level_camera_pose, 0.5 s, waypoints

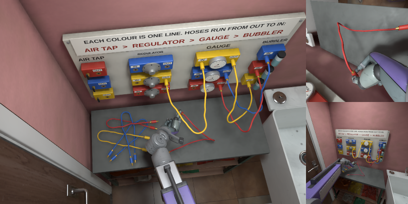R 122 1140 435, 39 0 92, 18 98 -7, 0, tips 14 39 122, 16 62 122, 7 32 71, -8 29 64, -17 31 56. Base. Camera 1277, 0 92 40, 100 0 0
R531785359539500592518598493000t500500500i500500500m500500500r500500500l500500500 B500500500

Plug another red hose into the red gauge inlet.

R542765363561474575533594506000t505526486i505473490r500500499l501500501
